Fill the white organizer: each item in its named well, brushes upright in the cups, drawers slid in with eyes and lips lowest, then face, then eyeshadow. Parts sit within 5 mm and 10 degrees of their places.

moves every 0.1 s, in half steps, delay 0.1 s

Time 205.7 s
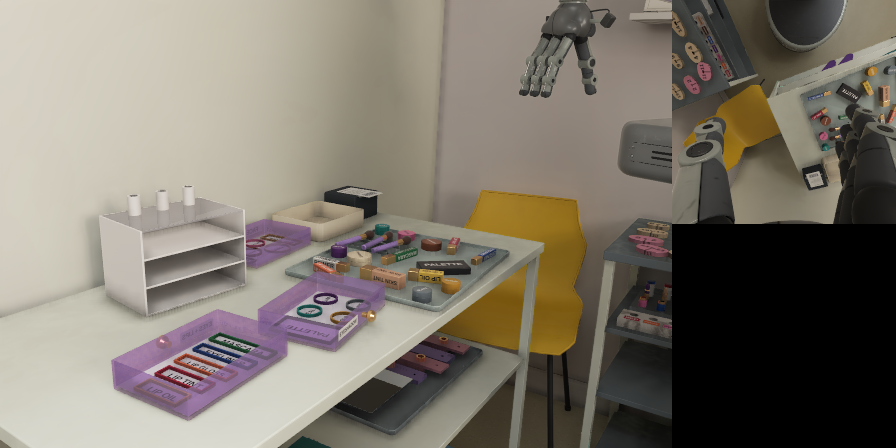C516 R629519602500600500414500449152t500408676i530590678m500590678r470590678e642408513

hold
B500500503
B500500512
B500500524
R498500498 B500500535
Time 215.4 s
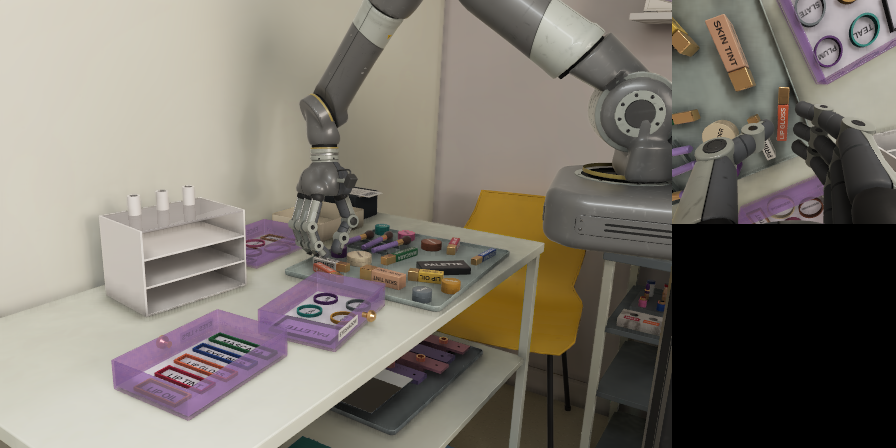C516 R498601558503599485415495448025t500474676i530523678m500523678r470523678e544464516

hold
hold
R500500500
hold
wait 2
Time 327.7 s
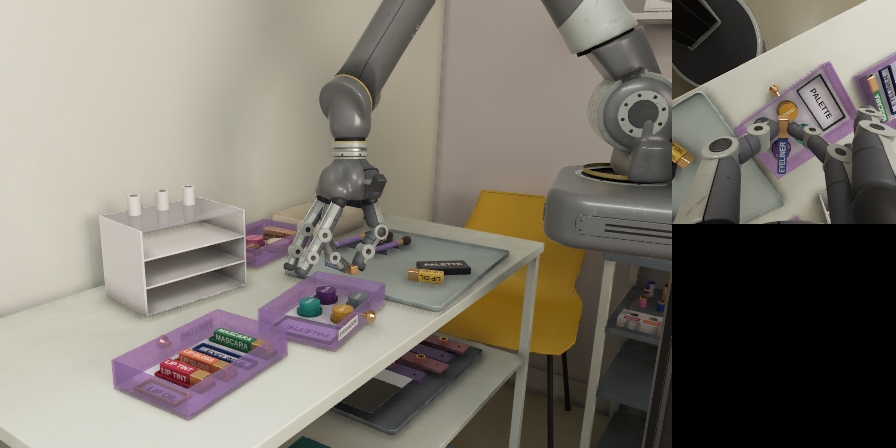C516 R501589496504599484416495446009t500482675i530603673m500514678r470599675e561445502

R409492408496462499500
R411492405496466499500
R411494407496468499500e443552463
R414496411496470499500
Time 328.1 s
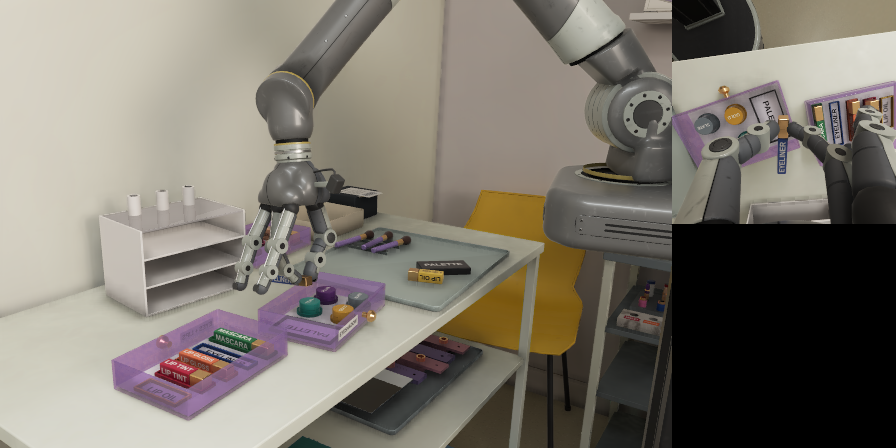C516 R484587478510598483431495428009t500482675i530603673m500514678r470599675e548455495

R421502418498474498500
R441508437498482500500
R461514458498490500500
R478510479498494502500
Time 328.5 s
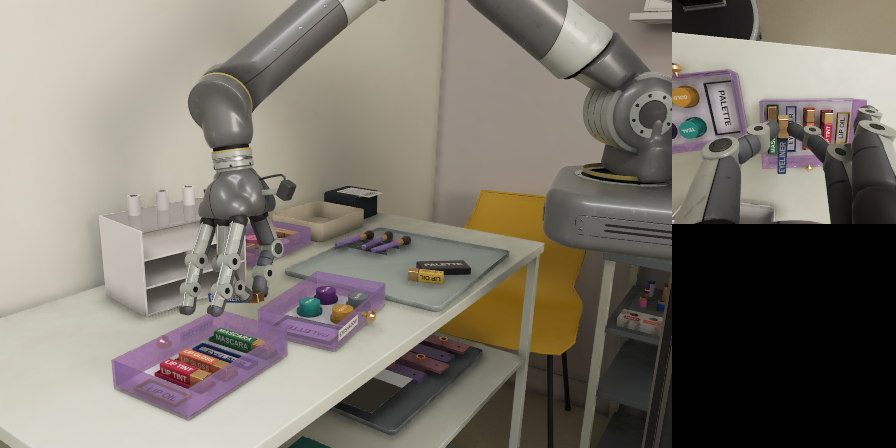C516 R468589462515598484445495417009t500482675i530603673m500514678r470599675e538467489

R490504491
R498500498
hold
hold
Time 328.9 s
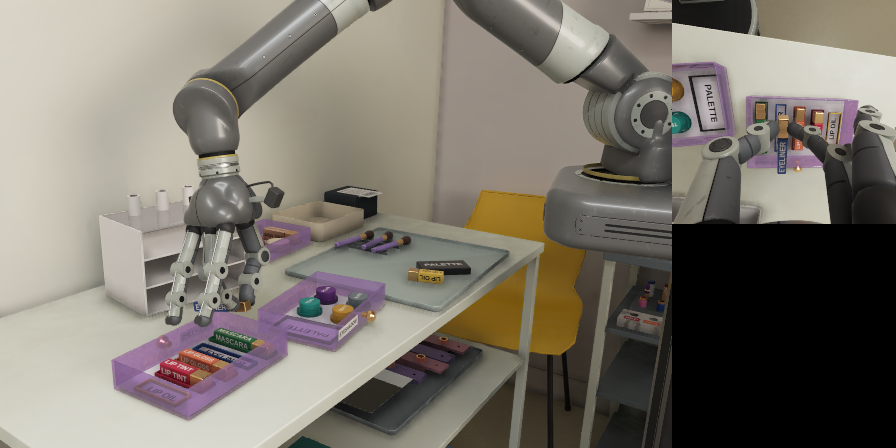C516 R466590461514598484446494416009t500482675i530603673m500514678r470599675e538468488

hold
hold
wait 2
R502522500
R502546498502502500500
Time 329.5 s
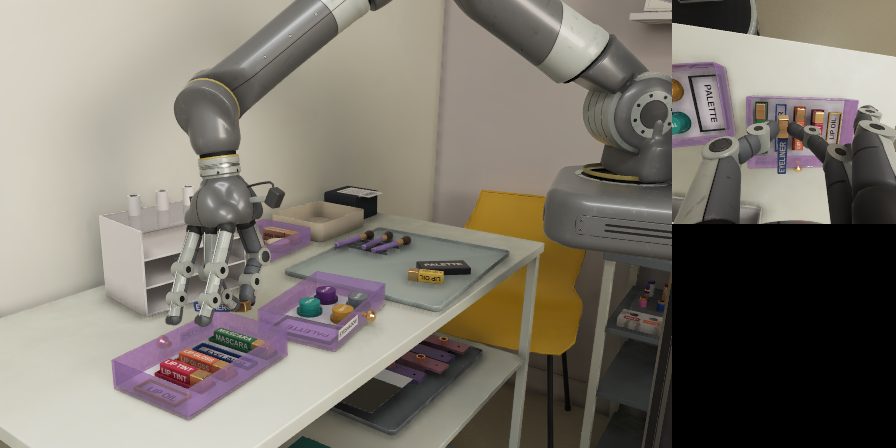C516 R467591461514598484446494416009t500482675i530603673m500514678r470599675e537469488

R502558498
R500554498502502500500
R500546500
R500536500
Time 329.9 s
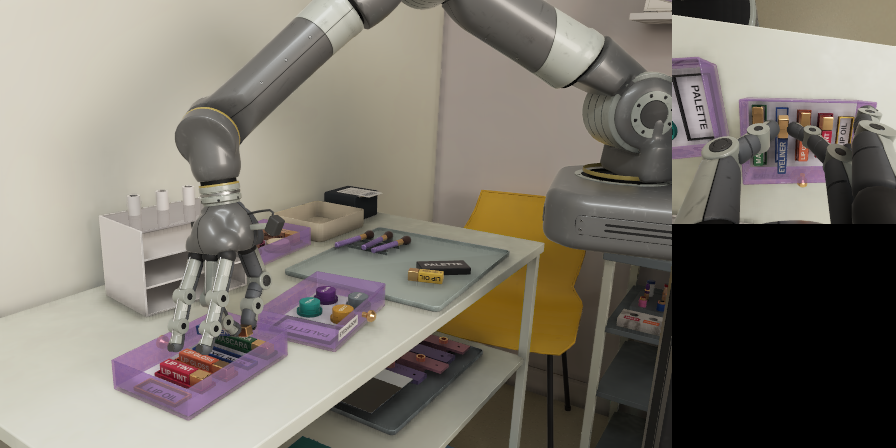C516 R467602460515598485445496417009t500482675i530603673m500514678r470599675e533475487

R498520500
R498506502t500510496i500504498m500485494
R498500502t500503499i500501499m500495498
Rt500499500i500499500m500501500
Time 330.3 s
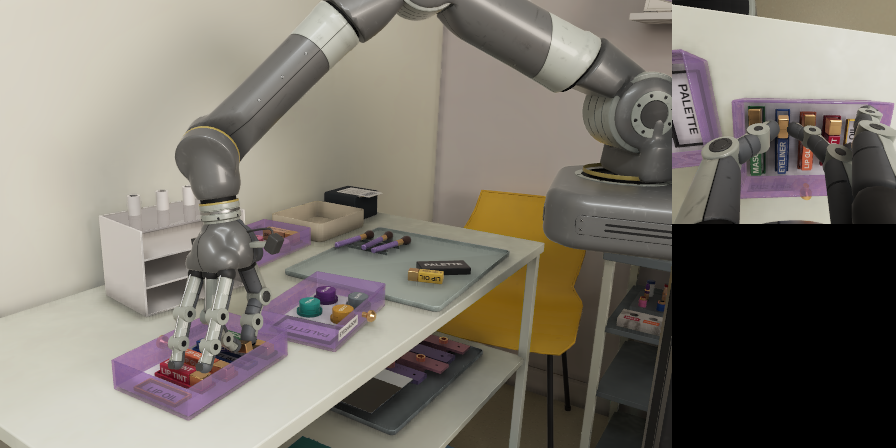C516 R466606461515598485445495417009t500482675i530604673m500514678r470599675e532477487

Rt500498500i500499501m500502500
Rt500497500m500503500
Rt500497500
Ri500502499m500503500r500503498
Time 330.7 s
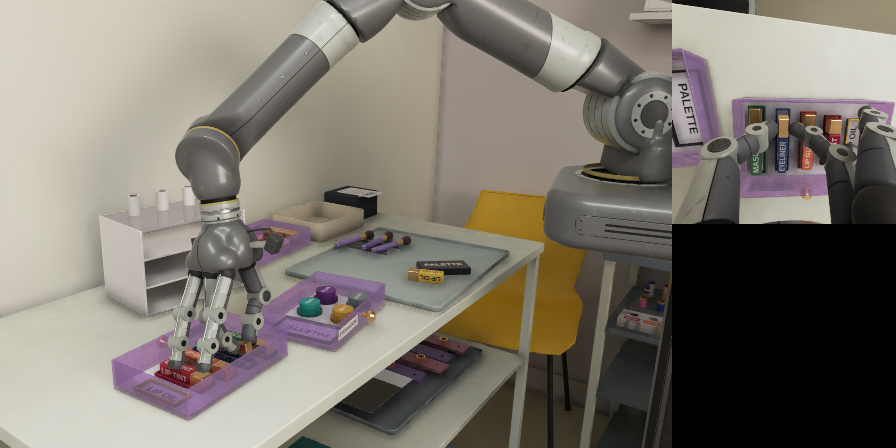C516 R466606461514598485445495417015t500479676i530604673m500517678r470599675e532477487

Rt500499500i500511493r500513492
Ri500510493r500515491
Ri500514489r500515490
Ri500510492r500511491
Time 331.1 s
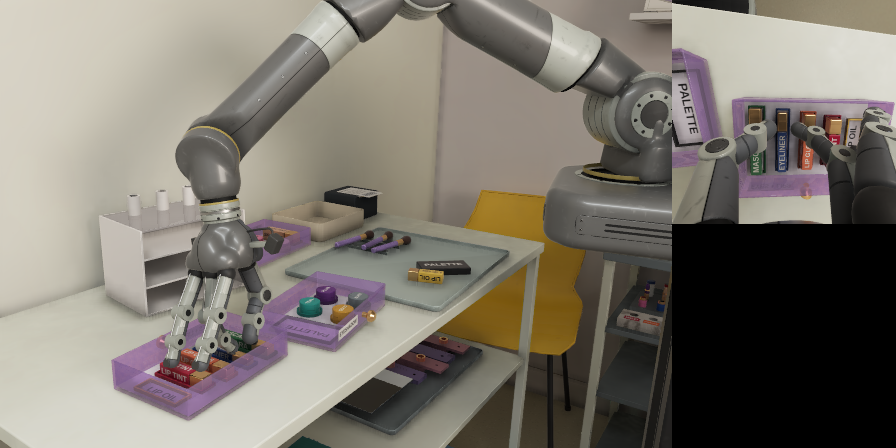C516 R466606461514598485445495417019t500478676i530611668m500520678r470612667e532477487

Ri500508494r500509492
Rr500510492
R500496500t500496500i500505496m500504500r500510491
R500474502502506498500t500495500i500505495m500506500r500505496
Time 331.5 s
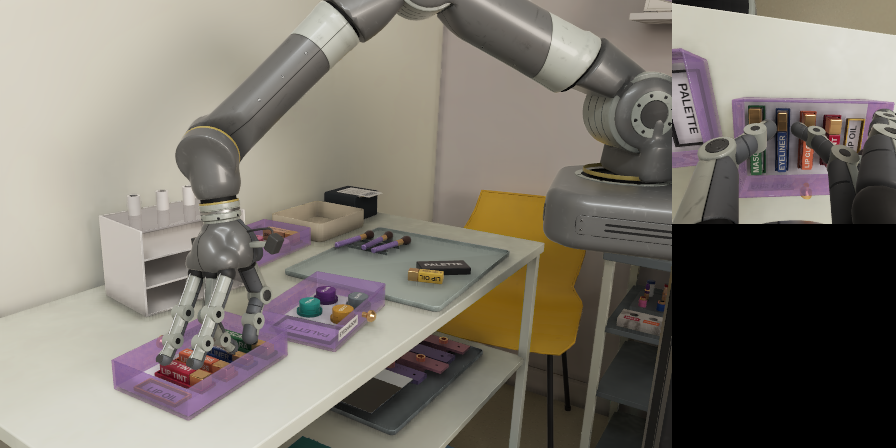C516 R466606461514598485445495417020t500477676i530619662m500520678r470623659e532477487

R505450507501512496500t500495500i500505495r500502498
R518434523505524493500i500505496
R536432547508540488500i500503497
R552446568511552484500i500505496
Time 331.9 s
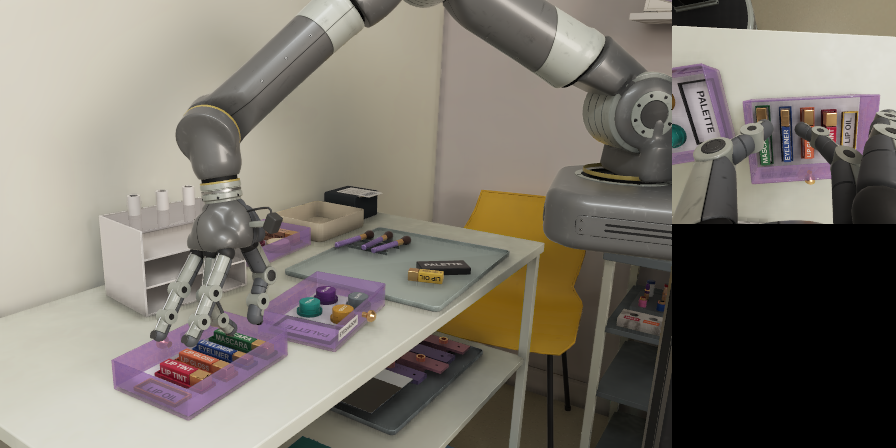C516 R470593466516598486430501429030t500473676i530622659m500526678r470624657e538467488

R565464584513560482500
R567480588515564479500e529462505
R565490584517564479500
R562498579519564481500
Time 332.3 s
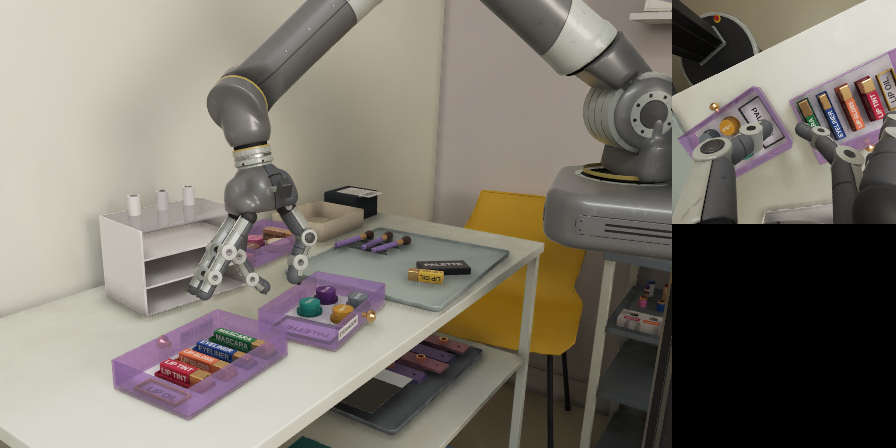C516 R483587482522596486408516464030t500472676i530625657m500526678r470624657e545458490

R560500579521562480500
R560500577521562482500
R557500574523562482500
R557502572523562482500
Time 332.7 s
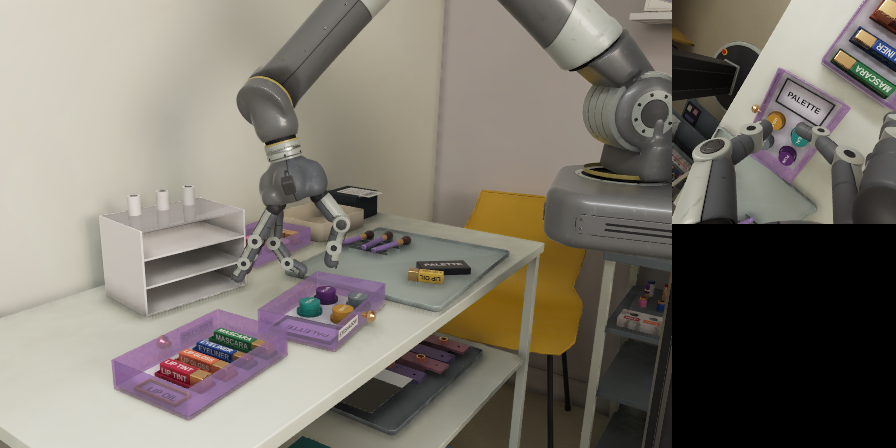C516 R498587501530595489407532520030t500472676i530625657m500526678r470624657e548455491

R555502572525560482500
R555500574526560484500
R557500574528560483500
R557500574528560485500
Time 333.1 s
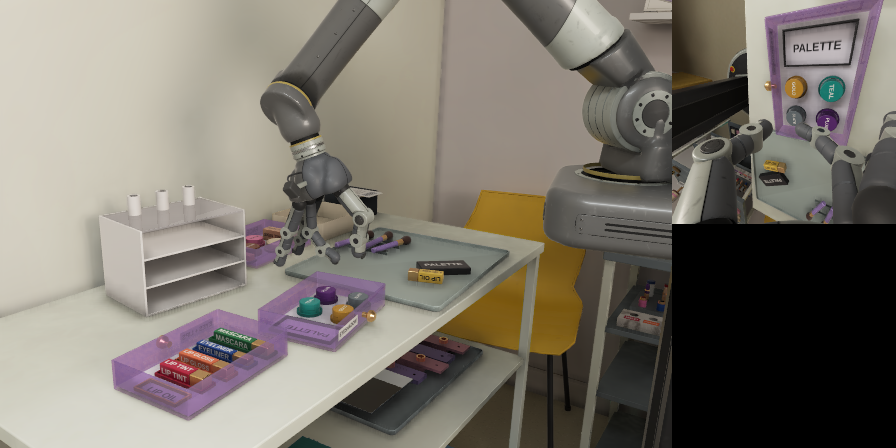C516 R509587515536593490428534560030t500472676i530625657m500526678r470624657e548455491

R557500576530560485500
R560502577530558485500
R562504579530558485500e485518494
R565508584532558485500
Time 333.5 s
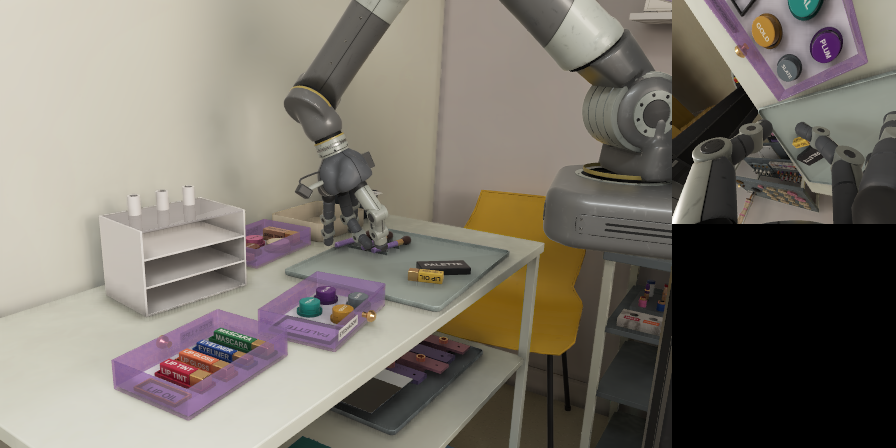C516 R522588531542590492468523592030t500472676i530625657m500526678r470624657e547457491

R565512586534556486500
R565528584533552488500
R559542575529544489500
R539546550521532492500
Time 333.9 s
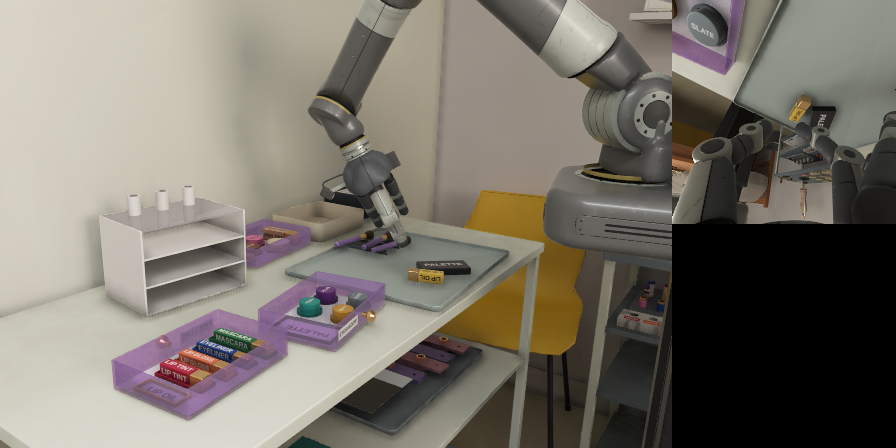C516 R539593552549587494515499599030t500472676i530625657m500526678r470624657e540465494

R518542525513520496500
R508528509508510497500
R502514502
hold
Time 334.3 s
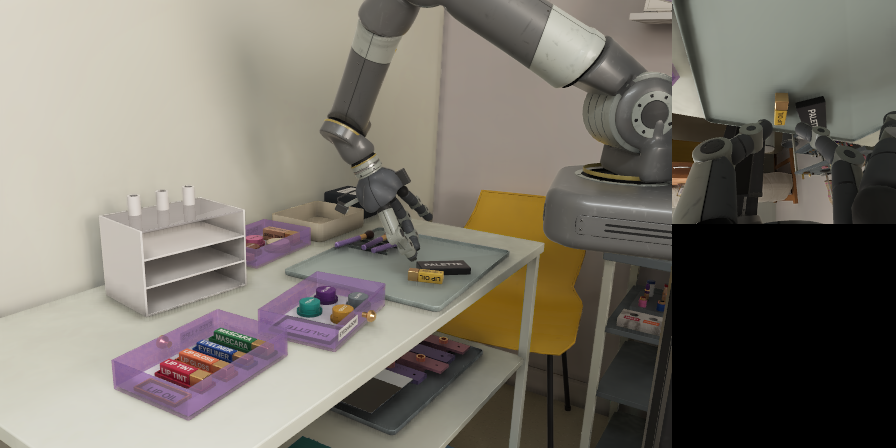C516 R541600555551586494525492597030t500472676i530625657m500526678r470624657e535471495

R500500500
hold
hold
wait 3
R499524496502500502500m500499500
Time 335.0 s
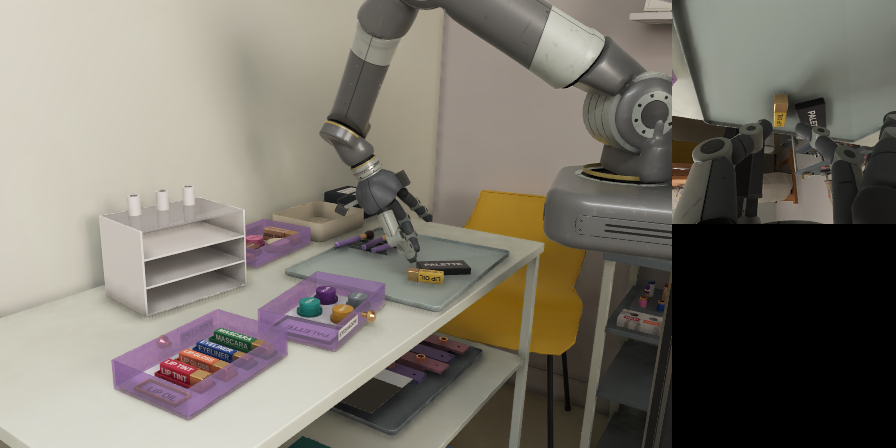C516 R541600555551586495524492597030t500472676i530625657m500526678r470624657e536471495

R497548492
R497550494
R500538498t500504500m500495500
R500522500t500505500m500494500
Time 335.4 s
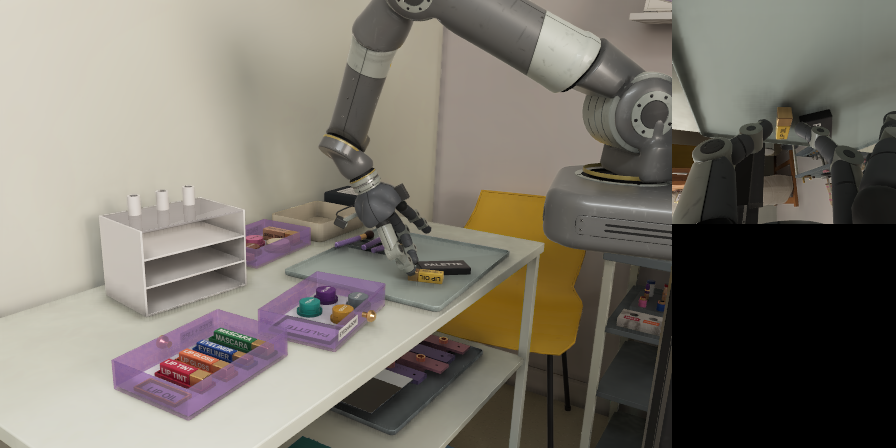C516 R541609554551586495524491597029t500472676i530625657m500525678r470624657e532477495

R500508500t500505500m500494500
Rt500505500m500494500
Rt500505500m500498500
Rt500504499i500498502m500492497r500499501
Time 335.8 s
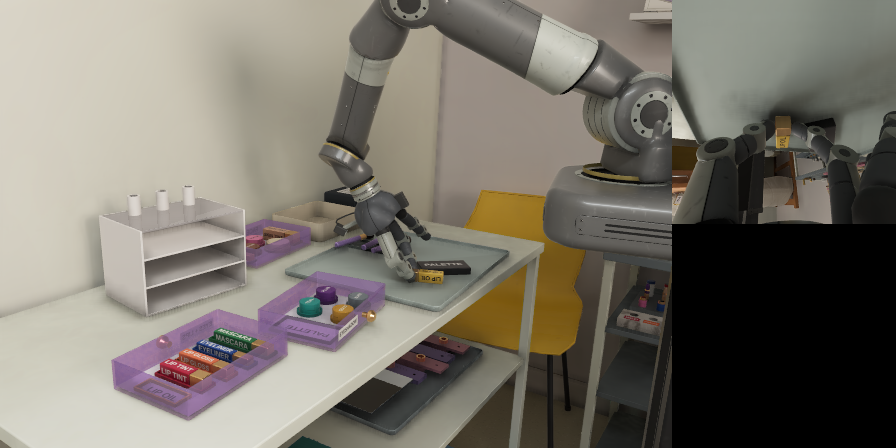C516 R541610554550586495524491597019t500477676i530625657m500520679r470624657e532478496

Rt500508496i500494505m500484493r500493506
R500496500t500512495i500493506m500478490
R500476500500498500500i500493506r500492506
R497452496500494502500t500513495i500492506m500480492r500492506
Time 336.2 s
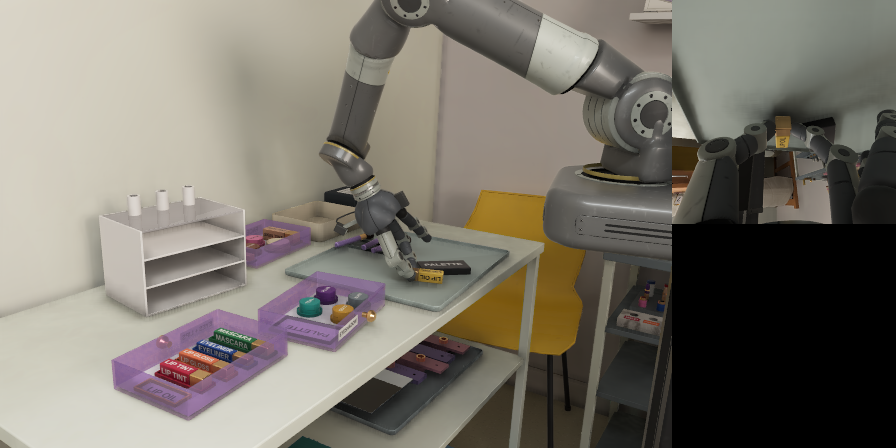C516 R541608554550586496524491597016t500478676i530619662m500518678r470618663e533476495

R484440478501482504500i500492506r500492506
R468438455501470504500i500492506r500492505
R448448430501458506500i500492505r500492505
R434462412501450508500r500492505
